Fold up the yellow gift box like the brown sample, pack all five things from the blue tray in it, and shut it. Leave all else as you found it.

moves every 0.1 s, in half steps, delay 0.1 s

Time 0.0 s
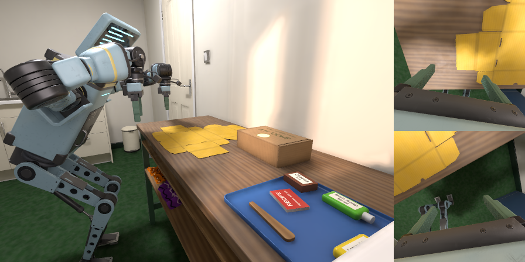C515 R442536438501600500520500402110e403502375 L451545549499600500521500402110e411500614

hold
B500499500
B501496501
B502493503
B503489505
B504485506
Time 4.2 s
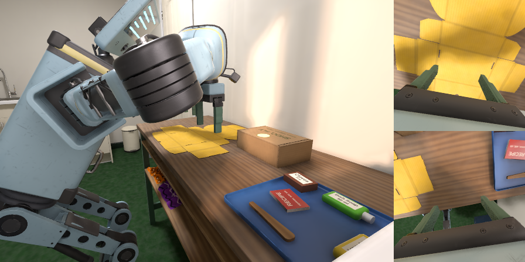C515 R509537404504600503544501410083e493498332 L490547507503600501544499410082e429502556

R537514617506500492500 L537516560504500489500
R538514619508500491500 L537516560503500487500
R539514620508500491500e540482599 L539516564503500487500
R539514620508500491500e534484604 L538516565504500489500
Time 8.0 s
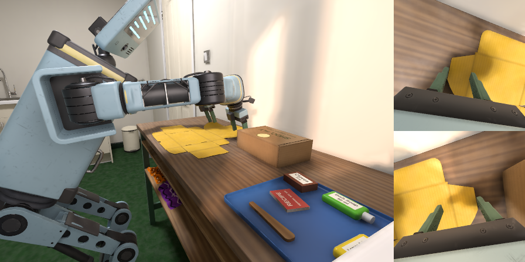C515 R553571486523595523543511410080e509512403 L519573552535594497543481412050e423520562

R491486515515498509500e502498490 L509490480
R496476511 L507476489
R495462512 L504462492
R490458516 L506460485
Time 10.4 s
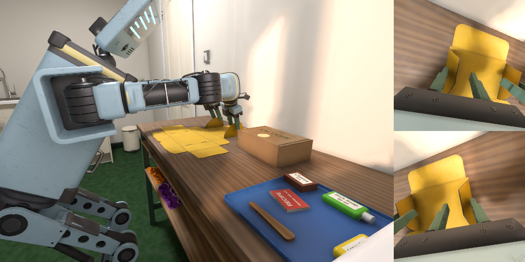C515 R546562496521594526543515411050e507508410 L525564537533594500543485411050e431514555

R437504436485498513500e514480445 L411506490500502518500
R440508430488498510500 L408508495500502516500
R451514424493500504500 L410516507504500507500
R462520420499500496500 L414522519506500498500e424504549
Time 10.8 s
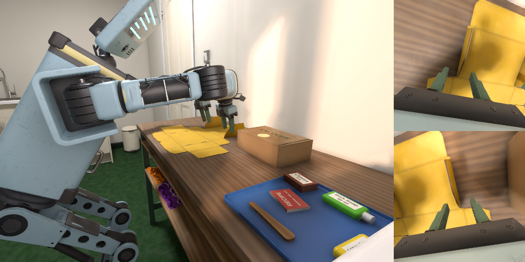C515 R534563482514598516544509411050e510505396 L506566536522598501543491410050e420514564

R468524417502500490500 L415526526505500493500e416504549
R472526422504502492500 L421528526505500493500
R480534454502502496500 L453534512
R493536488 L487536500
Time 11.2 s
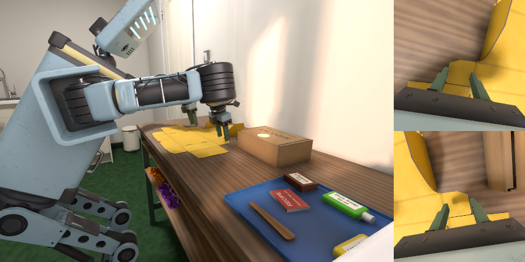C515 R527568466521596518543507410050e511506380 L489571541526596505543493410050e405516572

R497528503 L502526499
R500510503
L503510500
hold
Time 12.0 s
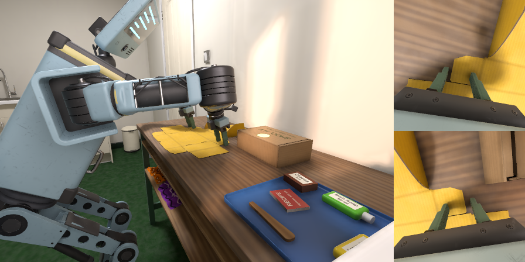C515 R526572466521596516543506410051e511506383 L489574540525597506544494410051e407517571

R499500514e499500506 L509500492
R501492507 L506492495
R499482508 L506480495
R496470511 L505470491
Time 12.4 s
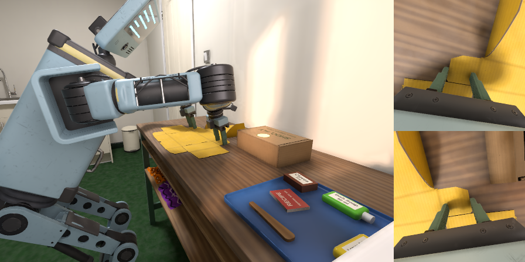C515 R526571468521596516543506410051e511505384 L490573539525597506544494410051e408516571

R494460515 L506462485
R489458522 L509458477497500497500
R489468522505498503500 L511466478495500497500
R502514493518498509500 L498514507482502491500
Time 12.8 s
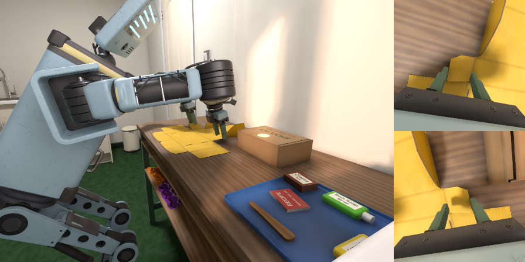C515 R525564470521596516543506410051e511503385 L491566537526596506544494410052e409513570

R516560466527500514500e504548419 L484562534474502488500
R510554481519500510500 L491556520480500491500
R498516510 L505514493
R491490520 L510490484
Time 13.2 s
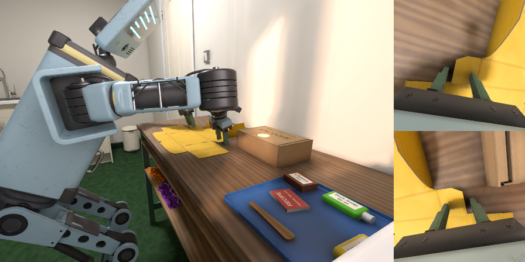C515 R527570467515595529543520412050e511509376 L489573540532595493543479412050e401519573

R496476514 L508474491e509482498
R496460511 L505462491
R491456515 L506456482
R488456526 L513456471
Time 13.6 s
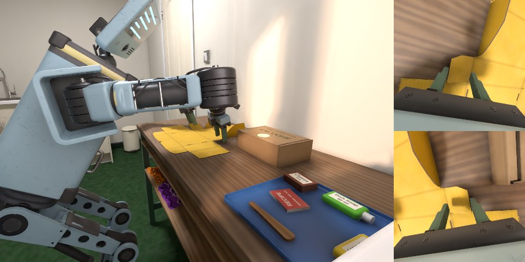C515 R525565470515595529543520412050e511506378 L491567537532594493543479412050e403516573

R482460538e498476535 L518460462
R477468550503500500500e497478544 L525468451
R472478557504500502500e497486549 L528478443496500498500
R470492558 L529492440
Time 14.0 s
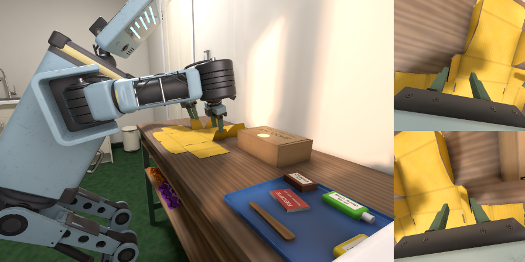C515 R521557479515594530543521412050e510501387 L495559528532594493543479412050e411513569

R474506553504500502500 L526506447496500498500
R479522543504500502500 L521522457496500498500
R483532532505500503500 L517532468496500498500
R489538522 L511538478496500498500
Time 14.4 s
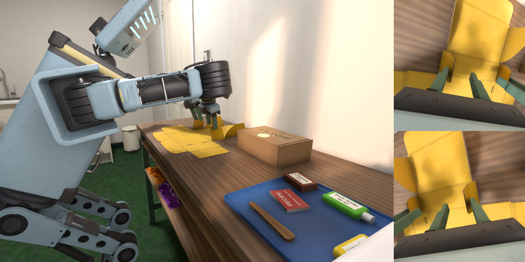C515 R516559489513594532542524413050e510504396 L500561518533594490543476413050e418515565

R495540509504500502500 L505540491496500498500e500516500
R498540501e502516496 L500540500497500497500
R502536496503500500500 L498536504497500497500
R502520499 L500522503
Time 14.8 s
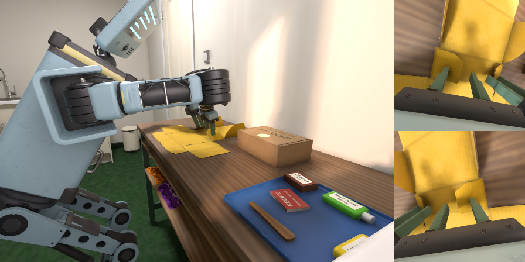C515 R515567491512593535542527413050e510508396 L501570516535593488542473413050e418518565

R502506496 L498504504501500502500
R507480486492500496500 L493480514509500505500
R514460473484500493500 L488458526515500509500
R523462458480500491500 L479462541519500510500
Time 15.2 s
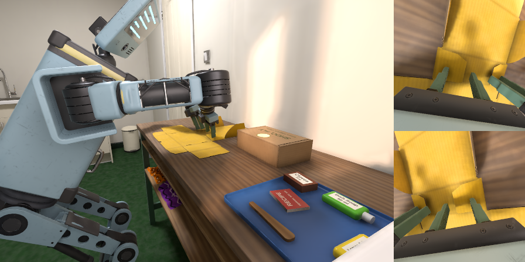C515 R516566489514594532543523413050e510505396 L500568518533594492543477412050e418516565

R521484444478500492500 L468484549517500512500
R491500442478498505500e502482483 L449502529509502521500
R454506444478498521500e500490484 L429506499499504530500e488490507
R433508441480498527500e503500479 L414510483491504530500e480494511
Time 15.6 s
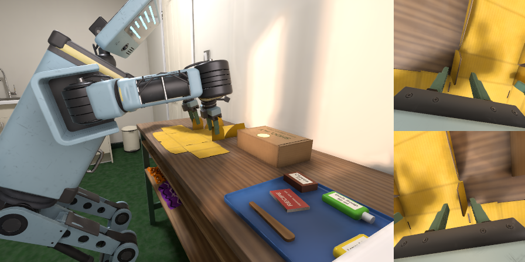C515 R516563478513598517543510410050e510501392 L491565525521598500544491410050e415512567

R430508433485498523500e507504468 L405510482490502526500e466500518
R428510428488498517500e503504453 L399514487492502519500e452506524
R427512423493498514500e502504446 L395514488494500515500e442506527
R427514420493500511500e501506445 L390516489495500512500
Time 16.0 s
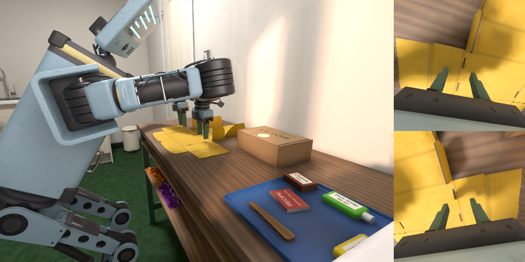C515 R500565463498600507544507410050e511502382 L471567522504600494543493410050e405513572

R426512419493500511500e500504443 L391514491495500512500
R426512419495500512500e497508440 L393514490495502512500
R432516427495500512500e497510446 L400516489495502509500
R456526456 L438526491498500507500
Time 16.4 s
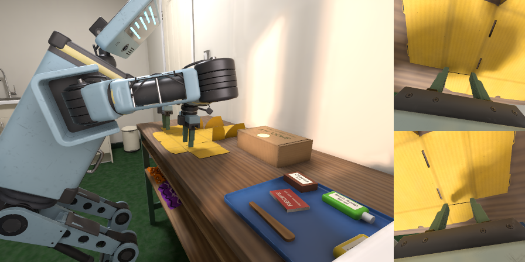C515 R484568446490599503543507410050e510504370 L447570520496599490543493410050e390515577

R481534490 L479534494498500504500
R497524503 L502526496
hold
R501506502
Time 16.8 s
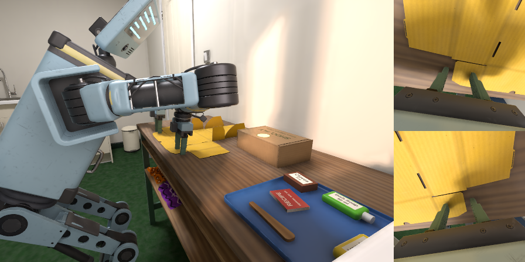C515 R480572443488599502543507410050e510506370 L442574519493599490543494410050e389516577

hold
R501504504 L506510498
R499504514 L511506488
R496504524501498502500 L519504479
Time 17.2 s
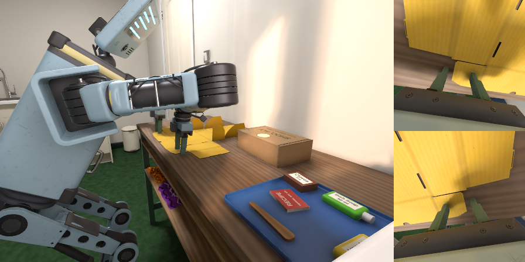C515 R480572443488599501543506410051e510506372 L442574519493599491544495410051e391516577

R498504520 L518502480
R500502510 L511500488
R501494507 L506492495
R499482508 L506480495
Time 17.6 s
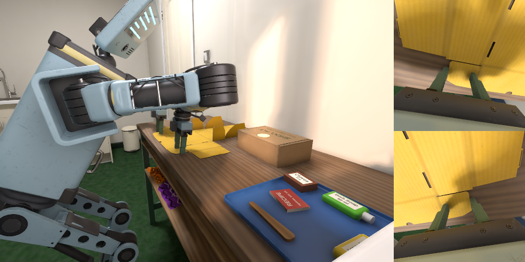C515 R480572445488599500544505410051e511506374 L444574516493599490544494410051e393516576

R496470511 L506470492
R494462515 L507462486
R492458522504500502500 L511460478
R492468522507500502500 L511468478495500497500
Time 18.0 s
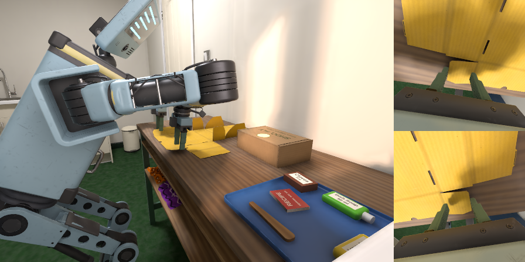C515 R479566447488599500544505410051e510502375 L445567515493599490544494410052e396513576

R505516493518500509500 L498516507482500491500
R517560468527500514500e490552402 L485562535473502486500e400532520
R510552481522500511500 L491554520478502489500e429526512
R496516508 L505516493
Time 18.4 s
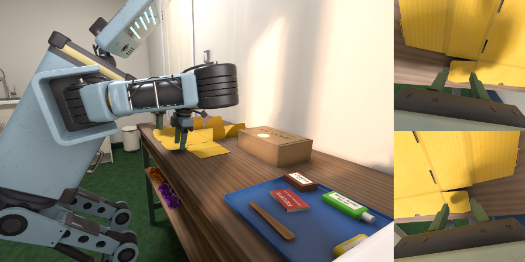C515 R481571444482598512542519411050e509508363 L443573518499598479543481412050e383517578

R492490519 L510490484
R494476515 L507474489
R495462512 L504462489
R491458515 L506456482
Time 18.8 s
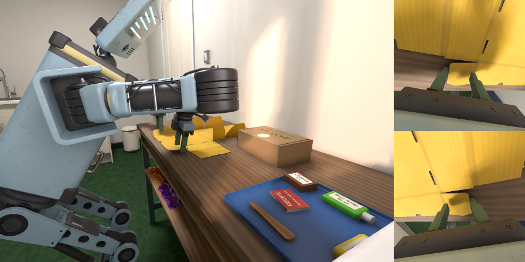C515 R480568447482597514542521412050e510507366 L445569515499597477542479412050e386516578

R489458527 L514458473
R482460538 L521460462
R477466550e503474554 L525468451
R472478557503500500500e502482563 L528478443497500500500
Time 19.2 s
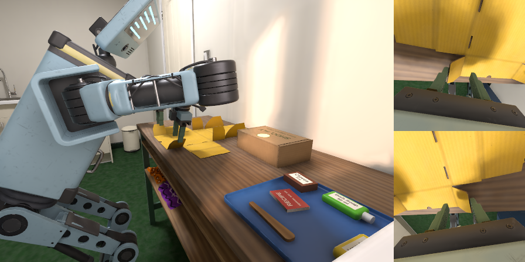C515 R476559453482597514542521412050e510501375 L448560509500597477542479412050e396512575

R472494557504500502500e501494561 L528492443496500498500
R474506553505500503500e500504554 L526506447495500497500
R479522543e502510543 L520522455
R484532534504500502500 L516532466496500498500e528514487
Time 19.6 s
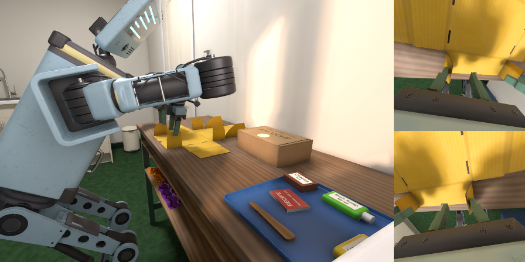C515 R471558465480597517542524412050e511501386 L454560497501597474542476412050e407513571

R489538522504500502500 L511538478496500498500e512514495
R493540511504500502500 L506540492496500498500
R497540500504500502500 L502540499496500498500
R502534496504500502500 L500534503
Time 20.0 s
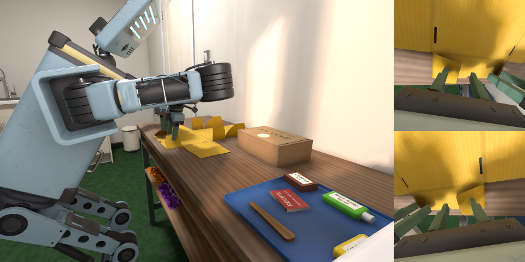C515 R469565469479596518542526413050e511505389 L455567493501596472542474413050e409516570

R502522496 L497522503499500498500
R502504496 L498504504500500500500
R507480486491500495500 L493480514507500505500
R514460473482500491500 L486458527516498510500
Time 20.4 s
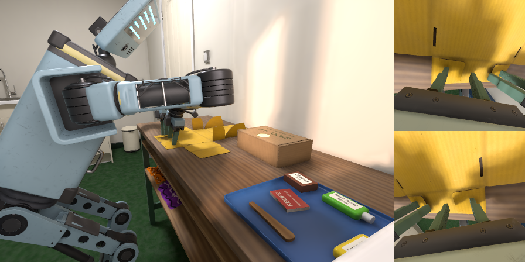C515 R469569469479596521542528414049e511508388 L455571493503596471541473413049e408518571

R521464459480500491500 L479462541520498509500
R533484449481500490500 L480484555519500508500
R561500470487500487500 L515500568518500503500
R589508494493500485540e500492487 L549506576516500497540e494490502
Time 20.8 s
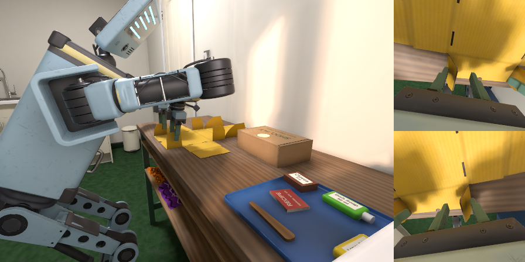C515 R475563459487599506543511411050e511501385 L452564504497599485543488411050e405512572

R597512485498500488540e500498469 L547512586509500495540e476494509
R592514461501500492540e500504440 L525514596506498495540
R585514443502502496533 L506514601503498495536
R582514436502502496500 L497514603503500495500
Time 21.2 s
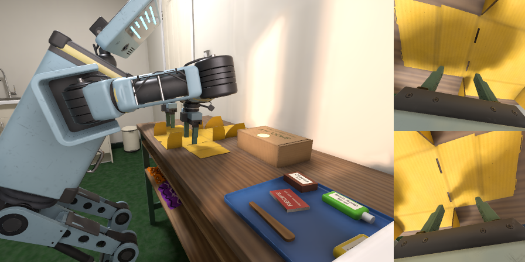C515 R495566454494600505544507410088e510502374 L460567523500600492544493410085e397512575

R580516434502500496500 L497516603503500495500
R574518439501500494500 L498518595
R545528466 L500526557
R512534493e500508497 L501532517502500499500
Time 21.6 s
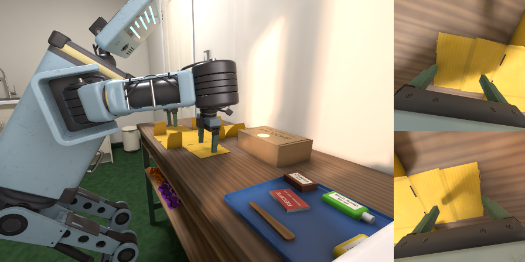C515 R511569440497600506543507410100e508506361 L459571544502600493544493410100e386515578

R500524503 L502524499
hold
hold
R494506515503498503500 L504504486
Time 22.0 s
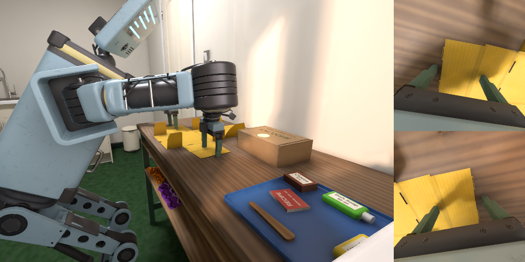C515 R512572440498600505543505410099e509506362 L459574545503600494543494410100e387516578

R492504525 L508504475497498500500
R492502525 L508502478
R494502515504498502500 L504500489
R496492508 L502492493
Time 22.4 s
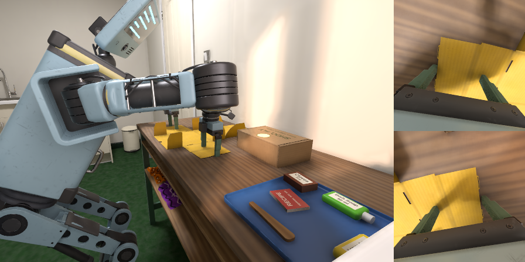C515 R511572442497600504543505410100e509506365 L460574542503600495544494410100e389516577

R496480508 L502480493499500498500e498486501
R493468511 L504466489
R490460516 L507460484
R488456523 L511456475
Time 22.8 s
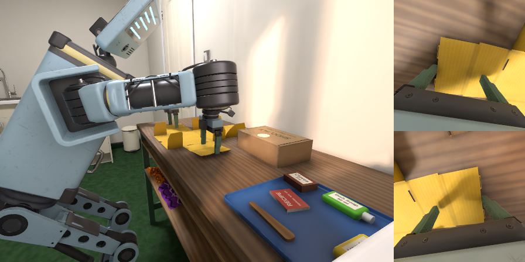C515 R511568443497600505544506410101e509504365 L461569541503600495544494411101e390513577

R488466523504500502500 L509466477496500498500
R502520496 L497520505
R515570467 L484572534
R508562481504498502500e498528476 L491564520
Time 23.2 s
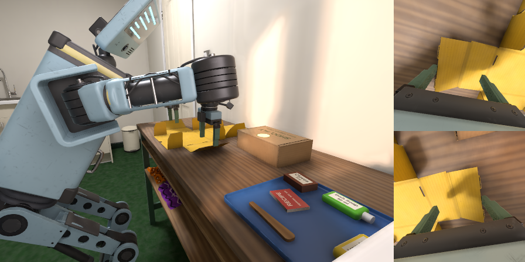C515 R511567443497600505544506410100e509506363 L460569541503600494544494411100e388515577

R495520509e501498504 L504520492
R490488519e503490516 L508486481
R493472514e499490508 L505470488e507484499
R493458514e501482507 L506458485
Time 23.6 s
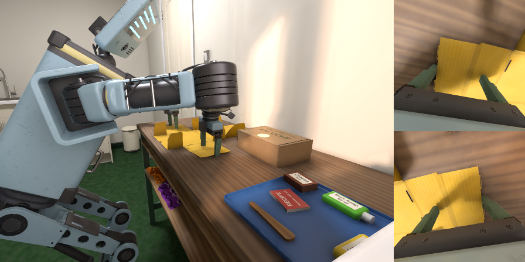C515 R511571443497600506544507411101e509505364 L460572542503600494545493411101e389515577

R489450522503500500500 L511452478
R482454535 L516456466497502500500
R477456547 L522458454
R470466561505500503500 L530466439495502497500
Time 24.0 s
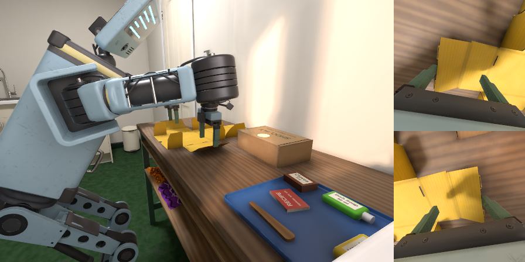C515 R509560447497600506544506410101e509500369 L463562537503600494544494411101e394510576

R467478566508500504500 L532478435493500498500
R467494564508500504500e502492550 L530492436492500496500
R472510557507500502500 L528508443492500496500
R477522545505500503500 L522524454493502498500e528506490
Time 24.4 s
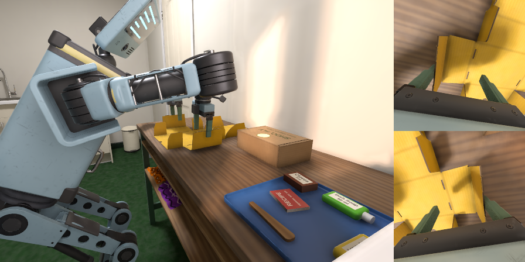C515 R502557460495599509544510411100e510498380 L469559524505599491544489411100e404510573

R482530535507500505500 L518532465495500497500
R488532520507500502500 L512532480495500497500
R492530509506500501500 L505528491
R498524501504500502500 L502524499496500498500
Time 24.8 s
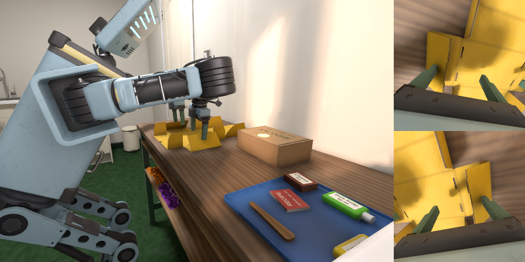C515 R499563467494599513544514411100e511502384 L472565518506599487544486411100e407512571

R503518497504500505500 L500518503495500497500
R503510497 L500512503
R502502499 L498502504
R505490488496500498500 L492490512504500502500
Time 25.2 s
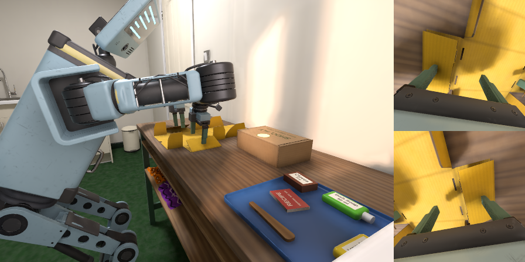C515 R499566467492599515544517412099e511504383 L472568518508599485543483412100e405514572

R512480474491500495500 L486480524509500505500
R523484458489500493500 L479482541512500505500
R528496449489500493500 L474496553511500507500
R524514454e498496466 L477514547
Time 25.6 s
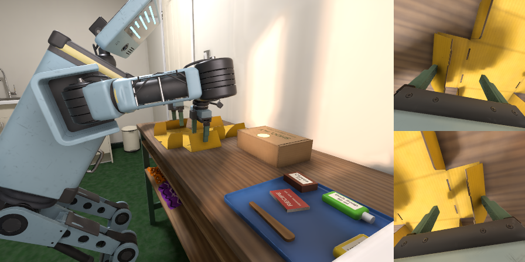C515 R502563460496600509544510411100e511502378 L468565525504600492544491411100e402512574

R517528468 L485528533
R507538486 L494538515
R497540503 L503540497e498510501
R490528516 L510528484
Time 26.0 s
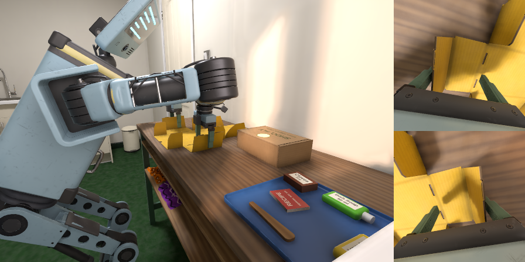C515 R505569454497600507544508411100e511504375 L466571530503600493544492410100e399515575

R488510526 L512512474
R489502525 L511502475
R491498518 L509498482
R495488509501500502500 L505488491499500498500
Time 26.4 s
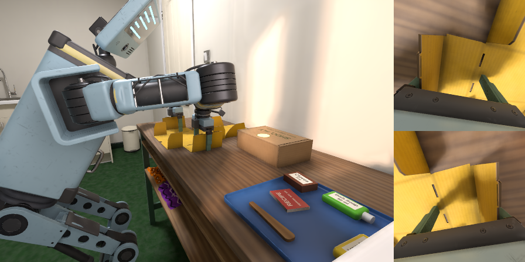C515 R503572459497600507544507411100e511505380 L468574526503600493544492410100e403515573

R495476507504500502500 L502476493497500497500
R495466509505500503500 L504466489495500497500
R493458514505500503500 L507458486495500497500
R491452520507500502500 L509452480495500497500
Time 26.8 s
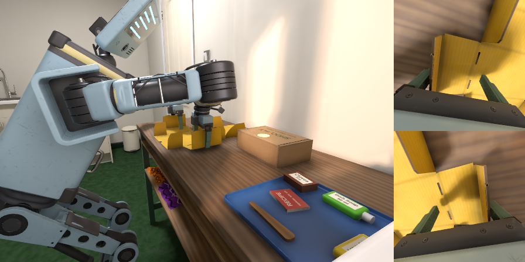C515 R502566460496600508544509410101e511503380 L469568525504600492544491411101e403513573

R487448529508498504500 L513448471492500496500
R481450536508498504500e494474518 L518450462491502495500e516476492
R479458541508500504500 L519458461492502496500
R486476527 L514476473
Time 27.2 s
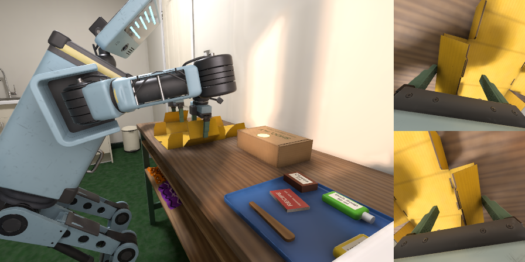C515 R500556465494599512544513411101e510498384 L471558519506599488544487411101e407508571

R495496509 L505494491
R509518485500500500500 L493516516500500500500
R518536465497500500500 L482536535503500500500
R523552455496500498500 L478552546504500502500
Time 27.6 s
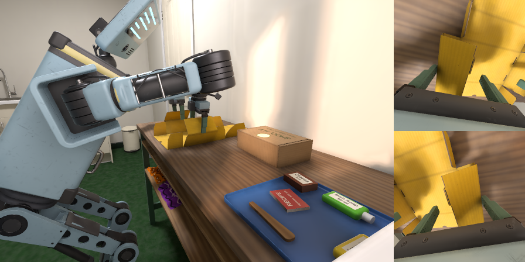C515 R500556465494599512544513411100e510499381 L471558520506599488544487411100e405510572

R521550457495500497500 L479550543505500503500
R513498471492500496500 L483496527508500504500
R501440486491500495500e492458506 L491436508511500504500
R491410495489500493500e488440517 L498408491512500505500
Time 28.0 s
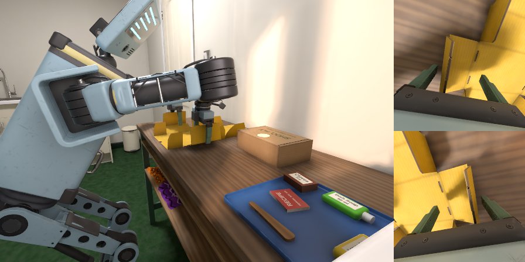C515 R503560458496600507544508410100e510498378 L467561527504600493544492411100e402509573

R481418495488500495460e488448517 L502414477512500508506
R457446489493498504460e491466508 L515444452509500505500
R429472483496498511460 L530474426505500503500
R417492480499500514460 L534494412
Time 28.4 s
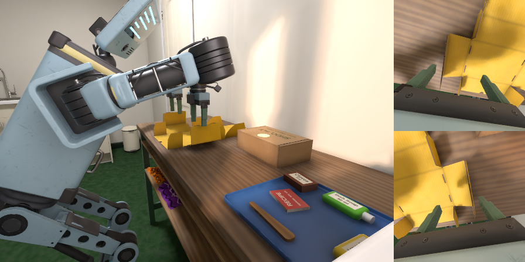C515 R496545456497600500545502411073e508490379 L469546519500600501544501410106e413501567

R414502480500500516460 L537504413503500500500e572482449
R411506480500500516460e502504496 L534518418503500500500e566492445
R411506480500500516463 L530534429e560510453
R412508481500500516500 L518562456500500500500e535528474
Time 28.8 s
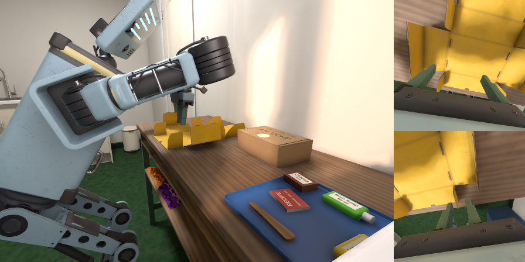C515 R477545452486599500544506411015e508490379 L477548501499600503544503410106e428499556

R418518482498498517500 L507588484e518542490
R441542489499498511500 L502594499e505550503
R469564494 L501588502e503546503
R489550496500500503500 L500558503
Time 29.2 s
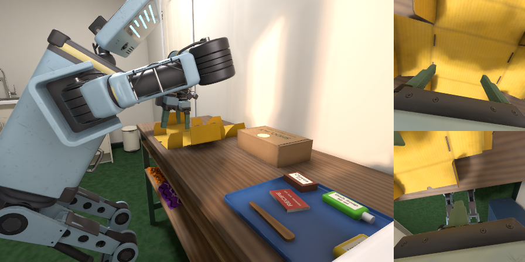C515 R462553449477597499544510411000e509495381 L478567497498600503544504410106e431510555

hold
hold
R500500500 L499500498
R503504500 L502504499
